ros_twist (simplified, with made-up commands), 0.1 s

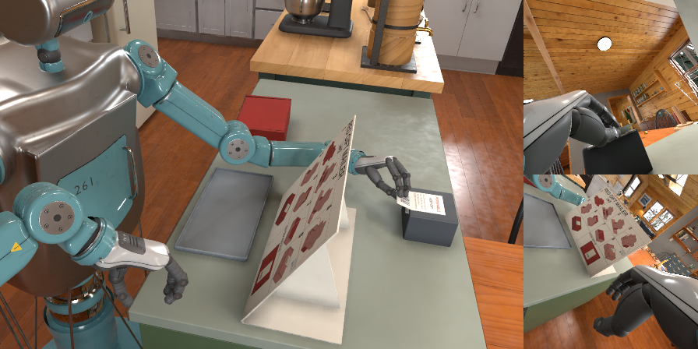R 389 -189 173, 0 0 -100, 77 64 0, 46, tips 15 16 124, 21 77 125, 4 77 125. L 694 387 87, 71 -56 -44, -55 -5 -83, 0, tips 16 -43 124, 21 -53 125, 4 -55 126. Base. Camera 725 -587 739, -31 77 -56, 92 39 4

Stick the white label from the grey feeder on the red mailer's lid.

right_twist: {linear: {x: 0.000, y: 0.000, z: 0.000}, angular: {x: 0.00, y: 0.00, z: 0.00}}
right_gripper: {position: 0.046}
right_thumb: {thumb_x: 0.000, thumb_y: 0.000, thumb_z: 0.000}
right_index: {index_x: 0.000, index_y: 0.000, index_z: 0.000}
right_middle: {middle_x: 0.000, middle_y: 0.000, middle_z: 0.000}
left_twist: {linear: {x: -0.013, y: 0.017, z: 0.045}, angular: {x: 0.00, y: 0.00, z: 0.00}}
left_gripper: {position: 0.000}
left_thumb: {thumb_x: 0.000, thumb_y: 0.000, thumb_z: 0.000}
left_index: {index_x: 0.000, index_y: 0.000, index_z: 0.000}
left_middle: {middle_x: 0.000, middle_y: 0.000, middle_z: 0.000}
cmd_vel: {linear: {x: 0.000, y: 0.000}, angular: {z: 0.00}}
